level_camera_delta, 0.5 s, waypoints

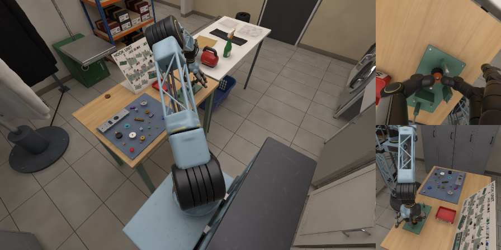R 25 816 994, 4 100 0, 97 -4 -23, 11, tips 0 -20 158, 30 105 171, 0 15 161, -30 113 167. Base. Camera 863, 0 81 59, 100 0 0

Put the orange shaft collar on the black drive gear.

R500511500500500500489t500504498i500500500m500495498r500500500
